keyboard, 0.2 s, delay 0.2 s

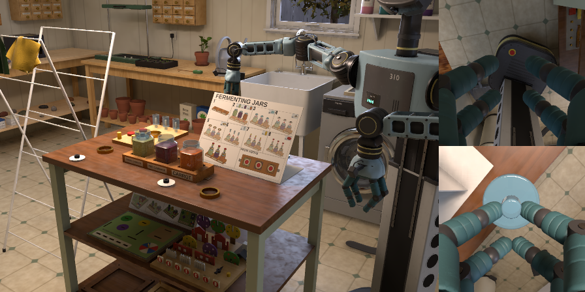R 51 462 1913, -10 100 0, -11 -1 99, 13, tips 19 -15 131, 19 14 131, -19 7 129, -19 -7 129. L 382 527 1030, 0 100 0, -71 0 71, 22, tips 18 19 131, 19 -19 131, -19 -18 131, -19 19 131. Base. Camera 678, 0 34 94, 100 -1 0

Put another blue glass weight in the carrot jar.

R> d4 r45 s14 e2 x13 thumb 0 -2 0 index 0 2 0 middle 0 3 1 ring 0 -3 1
